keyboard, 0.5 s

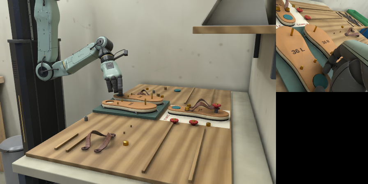R -85 294 1090, 17 98 3, 17 0 -99, 19, tips 23 29 129, 23 82 131, 8 53 79, -13 50 71. Base. Camera 343, 0 25 97, 100 0 0

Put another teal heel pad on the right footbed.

> d48 r15 w34 k1 q5 j1 z2 thumb 0 -1 -2 index 0 2 -1 middle 0 0 7 ring 0 -1 4
